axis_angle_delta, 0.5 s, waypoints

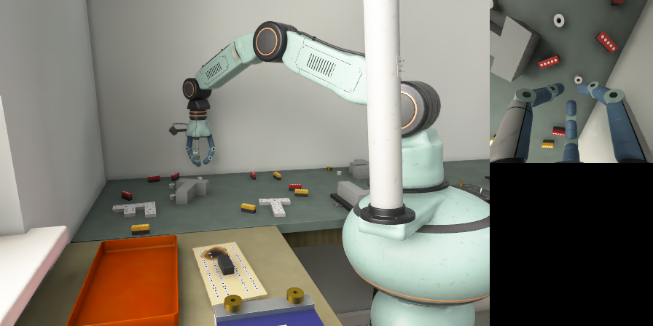R 639 63 77, 0 0 -100, 66 -75 0, 26, tips 0 -21 147, 18 10 146, -18 10 147. Base. Camera -326 775 381, 70 -67 -25, -70 -72 0

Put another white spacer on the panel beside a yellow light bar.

position: 1.3 -0.7 -5.1; gripper: 2.6; thumb: 0.0 0.0 0.0; index: 0.0 0.0 0.0; middle: 0.0 0.0 0.0
base: 0.0 0.0 0.0
